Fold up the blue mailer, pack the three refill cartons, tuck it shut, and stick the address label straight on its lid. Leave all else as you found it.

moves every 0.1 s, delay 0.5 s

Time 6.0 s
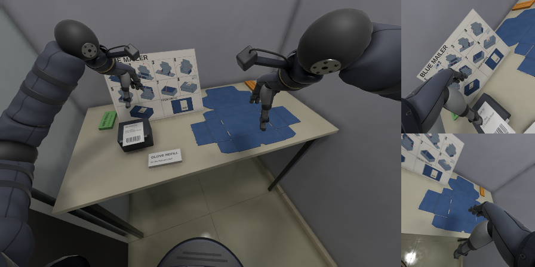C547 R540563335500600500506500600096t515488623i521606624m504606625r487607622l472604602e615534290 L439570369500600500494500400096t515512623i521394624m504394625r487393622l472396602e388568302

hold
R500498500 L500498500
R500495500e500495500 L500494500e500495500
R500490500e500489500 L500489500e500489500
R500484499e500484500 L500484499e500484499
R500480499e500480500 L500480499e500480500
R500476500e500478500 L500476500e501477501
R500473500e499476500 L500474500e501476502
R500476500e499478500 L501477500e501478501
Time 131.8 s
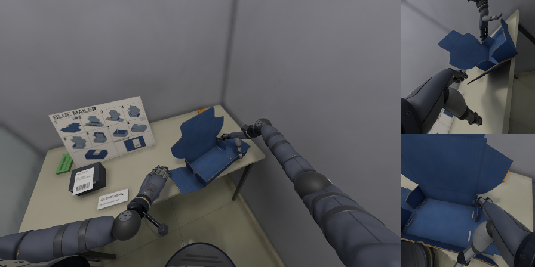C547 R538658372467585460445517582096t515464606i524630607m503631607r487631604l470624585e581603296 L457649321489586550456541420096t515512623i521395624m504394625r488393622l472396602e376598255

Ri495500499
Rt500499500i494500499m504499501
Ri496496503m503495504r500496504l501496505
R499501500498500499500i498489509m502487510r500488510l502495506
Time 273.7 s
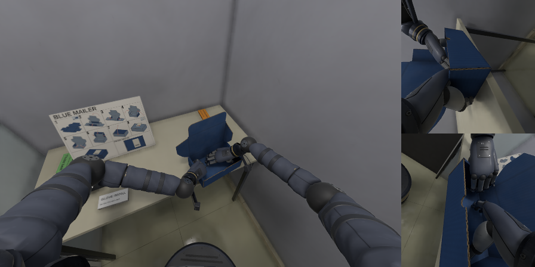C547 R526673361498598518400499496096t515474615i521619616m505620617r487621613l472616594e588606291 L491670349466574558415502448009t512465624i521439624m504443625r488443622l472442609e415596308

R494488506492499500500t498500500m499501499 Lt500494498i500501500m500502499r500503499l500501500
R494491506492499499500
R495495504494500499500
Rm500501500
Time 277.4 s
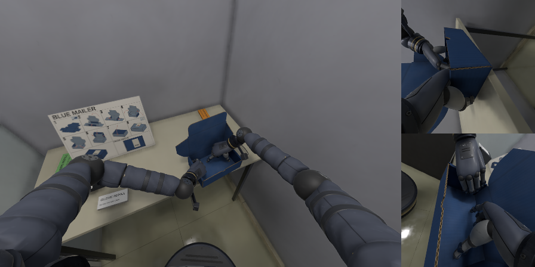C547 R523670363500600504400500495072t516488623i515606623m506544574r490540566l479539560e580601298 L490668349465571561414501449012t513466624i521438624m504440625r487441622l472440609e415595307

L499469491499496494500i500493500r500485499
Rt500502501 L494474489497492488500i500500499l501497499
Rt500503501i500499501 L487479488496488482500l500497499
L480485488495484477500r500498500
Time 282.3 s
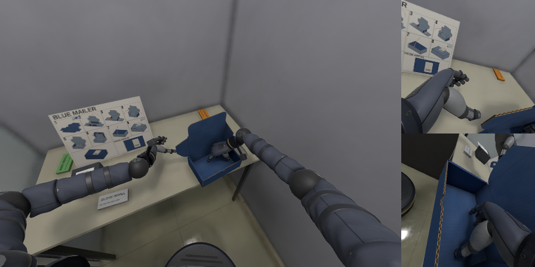C547 R523671365498600504400498496067t516490622i516599625m506544574r490540566l479539560e577602299 L461640368564557551562500421080t515501625i521406625m504406625r488405622l472404607e381593279

L512504486e503504499
Rt501502501 L514505488t499504499
Ri499494501 L516504491t498505499
Rt502502501i499495501 L518505493t498507498
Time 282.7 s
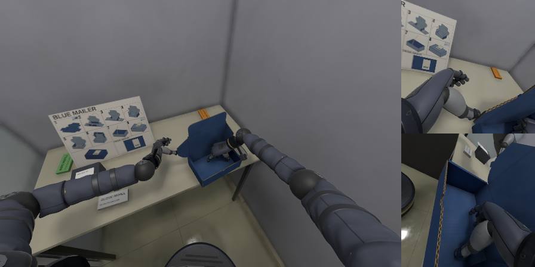C547 R523671365498600504400498496067t515490622i516599626m506544574r490540566l479539560e577602299 L466640364564557551562501421078t515499625i521406625m504406625r488405622l472404607e384596281

Rt502503501i498496500 L516504496t498508498
Rt502502500i498497500 L511503499t499508499
Ri498497500 L506502501t500508499
Rt503501500 L503501501t501506500
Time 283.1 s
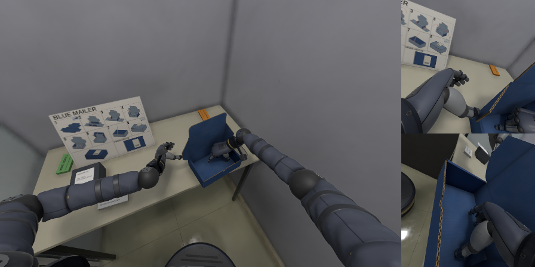C547 R523672365498600504400498496066t514490622i517598626m506544574r490540566l479539560e577602299 L471641358564557551562501422075t516496625i521406625m504406625r488405622l472404607e386599280

Rt503502501 Lt502505500
Rt504502501 Lt503503500
Lt503501500
Ri498496501 Lt503500500
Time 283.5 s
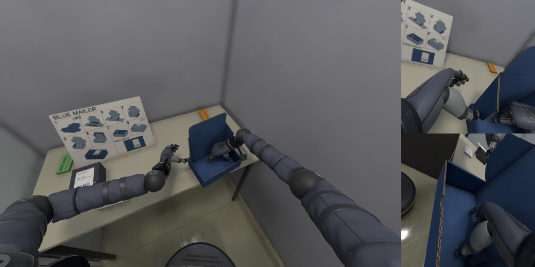C547 R523672365498600504400499496066t514490623i516599626m506544574r490540566l479539560e577602299 L477642357564557551562501421079t513500624i521406625m504406625r488405622l472404607e389603281

Rt504501500 Lt503500500
Ri499495501 Lt503499500
hold
Lt503497500i500502500m500502500r500501500l500501501
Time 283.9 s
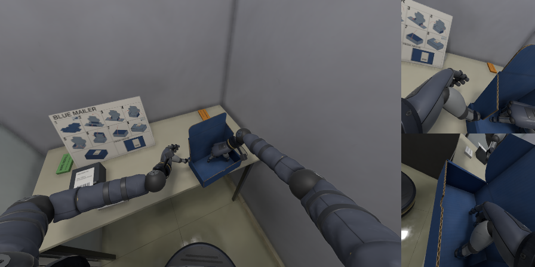C547 R523672365498600504400499495066t514490623i516599625m506544574r490540566l479539560e577602299 L477642356564557551562501421082t513504624i521406625m504406625r488405622l472404607e390603281

Ri499496501 L500500500t501493500i500506500m500505500r500505500l500504502
Rt503502501 L500499497500498500500t501496500
L505500497500497500500t501499500i500506500m500505500r500505500l500503501
L513501499t501501501i500506500m500505500r500505500l500505501e510507506
Rt503501500i500498500 L516501502i500506500m500505500r500505500l500505500
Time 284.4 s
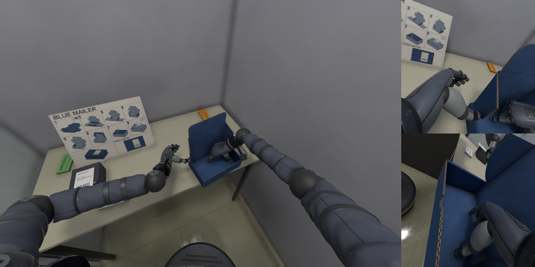C547 R523672365498600504400499495066t516490623i515599626m506544574r490540566l479539560e577602299 L477642356564557551562501421082t514503624i521406625m504406625r488405622l472404607e390603281

L516500504i500506500m500505500r500505500l499502500
Ri500499500 L514499505i500505500m500505500r500505500l499499499
L513498507i500505500m500505500r500505500l499497498
Rt503502500 L511497509i500505500m500505500r500505500l499497498
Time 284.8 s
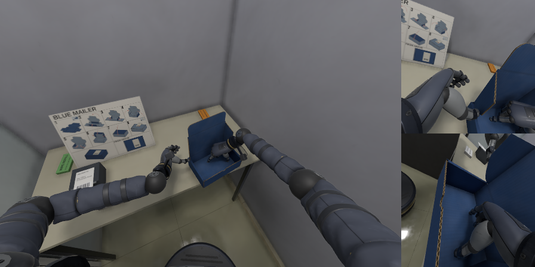C547 R523672365498600504400499495066t516490623i515598626m506544574r490540566l479539560e577602299 L478641355563557552563501422071t514497624i521412625m504411625r488410622l473410609e391604280

L510496511i500505500m500505500r500505500l499496498
L507497512t502502500i500505500m500505500r500505500l499492498
L504498512i500505500m500505500r500505500e504497508
L501499512i500504500m500505500r500505500
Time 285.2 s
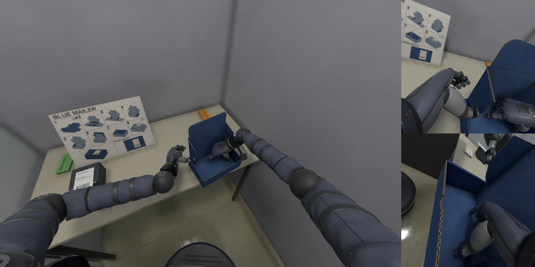C547 R523671365499600504400499495066t516490623i515599625m506544574r490540566l479539560e577602299 L484641356563557552563501423063t514497625i521420625m504417625r488416622l473417611e396606283

Ri500497501 L501499511t502502500i500504500m500505500r500505500
L502500509i500504500m500505500r500505500
L503500508i500504500m500505500r500505500
L503501506t502501500i500504500m500505500r500505500
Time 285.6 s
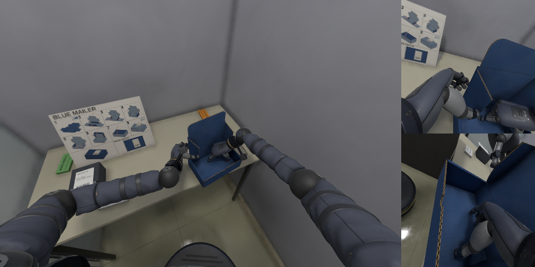C547 R523671365499600504400499496066t516491622i515599625m506544574r490540566l479539560e577602299 L488639360563557552563501423059t513498625i521426625m504424625r488422622l473416611e400607286

L503501505i500504500m500505500r500505500
L502502505i500504500m500505500r500505500
Ri500498500 L502502504i500504500m500505500r500505500
L502502504i500505500m500505500r500505500
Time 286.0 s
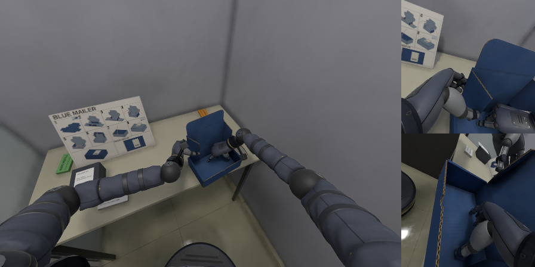C547 R523671365499600504400499496066t516491622i515599626m506544574r490540566l479539560e577602299 L489639364563557552563501423056t513501624i521431625m504430625r488429622l472410609e401606289

Ri500499500 L503501503i500505500m500505500r500505500
L502501503i500505500m500505500r500505500
Ri499498500 L502502503i500505500m500505500r500505500
L502502503i500505500m500505500r500505500
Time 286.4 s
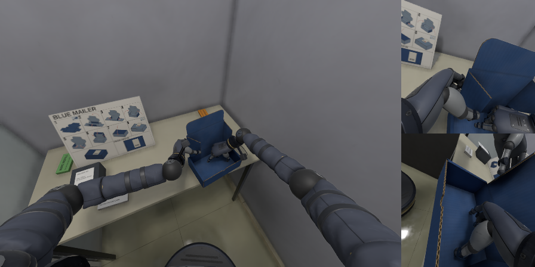C547 R523671365499600504400499496066t516491622i515599626m506544574r490540566l479539560e577602299 L490639366563557552563501423051t513502624i521436625m504436625r488435622l472410609e402607290

Li500505500m500505500r500505500
Ri500497501 L501501502i500505500m500505500r500505500
Ri500496502 Lt502490501i500503498m500502499r500505500
Ri500495502 Lt502477501i500508496m501503497l500501500
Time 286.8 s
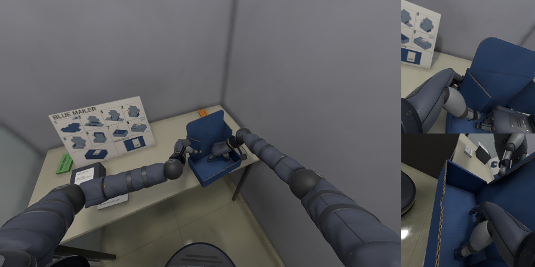C547 R523671365499600504400499496066t516491622i515600625m506544574r490540566l479539560e577602299 L490639367563557552563501423045t513502624i521441625m504442625r488441622l472410609e403607290

Ri500494501 Lt503465499i499512493m501505496r500505498
Ri500496501 Lt502471498i499512494m501506496r501506497l500501500
Ri500497500 Lt501474494i498517494m500512498r501507496l500502501
Lt499488496i499512497m500507501
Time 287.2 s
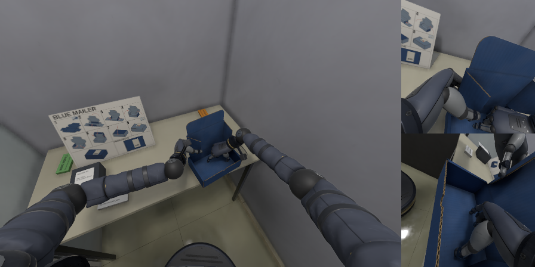C547 R523671365499600504400499496066t516491622i515600625m506544574r490540566l479539560e577602299 L491639367563557552563501423041t514503624i521447626m504447626r488447622l472410609e404607291

Lt499487495i499512495m501506499
Lt500483494i498512493m502505497l500499500
Lt500480494m501506496
Ri499496501
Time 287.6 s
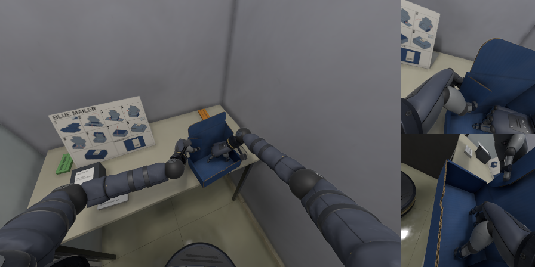C547 R523671365499600504400499496066t516491622i515599626m506544574r490540566l479539560e577602299 L491640367563557552563501423009t516477625i520454622m505452622r488451621l472411609e404607291

Ri499495501 Lt501478494
Li498511494
Ri499494502 Lt501477493m500506496
Lm500507496r500502499
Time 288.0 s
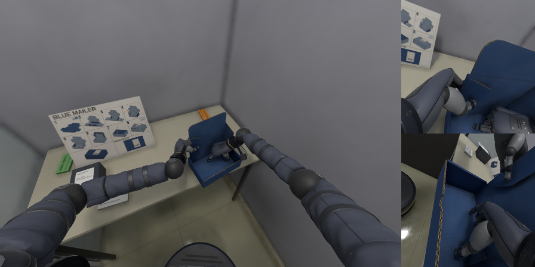C547 R523671365499600504400499496066t516491622i516600625m506544574r490540566l479539560e577602299 L491639367563557553564501423004t515476623i521458622m505456623r488454619l472412610e404607291

Ri499493501
Ri499494501
Ri499496500
Lt500477493i498510495m500508495
Ri500497501
Ri500497501 L501501498t500488497i499505497m500504497r500501500
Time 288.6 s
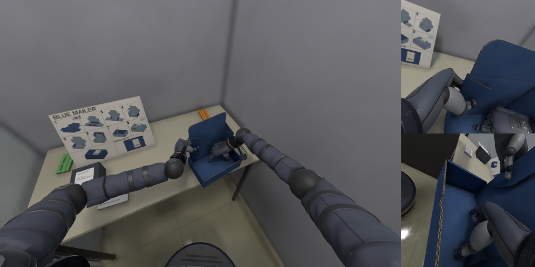C547 R523671365499600504400499495066t516491622i515599626m506544574r490540566l479539560e577602299 L491639367563557553564501423004t515476623i521458623m506456623r488454619l472412610e404607291

Ri500496501 L502501496t501500500i501500500m501501500r500501500l501500500
L502501495t500502500i501499500m501499500r500499500l500499500
Ri499497500 L501500494t500503500i500498500m500498500r500497500l500497499
L501500494t500504499i500497499m500497499r500496499l500496498
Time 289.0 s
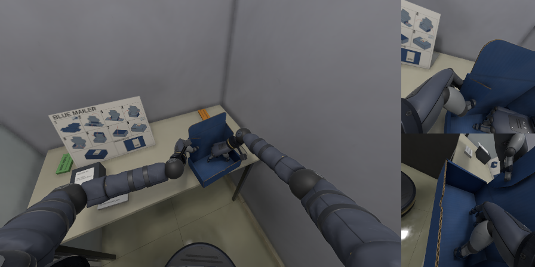C547 R523671365499600504400499495066t517491622i515599625m506544574r490540566l479539560e577602299 L491639367563557553564501423004t515475623i521457623m505456624r488454620l472412610e404607291

L499500494t500505500i501489500m501485502r500491500l500493497e496498499
L498500493t501512500i501473500m501476500r498472501l500490496e495497499
L496500493t501518500i500468499m500467498r499467500
Ri499496501 L495500494t502517500i498474500m499480499r500479500l501493497
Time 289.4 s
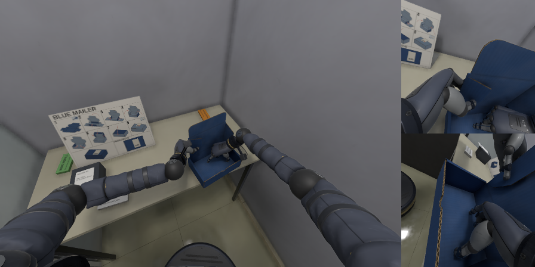C547 R523671365499600504400499495065t517491622i516599626m506544574r490540566l479539560e577602299 L491639366563557553564501423009t515478624i522455624m505453625r487452621l472412610e404608290

Ri499495501 L495500495t501512500i498490501r501492500l502496498
Ri499494501 L496500495t502506500m499500501r501501500l501496498
L496500495t501501500l500498499
L494500496t500496500r500501500l500501500
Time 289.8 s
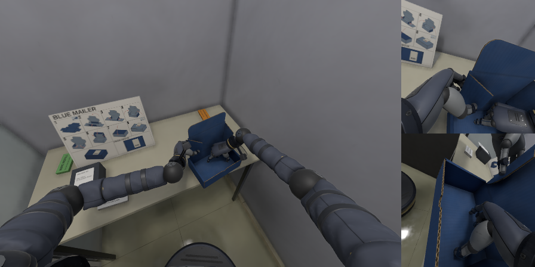C547 R523671365499600504400499495066t517491622i515599625m506544574r490540566l479539560e577602299 L491639363563557552563501423037t514487624i523436624m506435626r487434622l471405607e403607290

Ri499493502 L493500497t499493501i500501500m499500500l500503502
L494501497t499493501l500504502
Ri499492502 L494501498l500504502
Ri500493501 L494501499l500505503
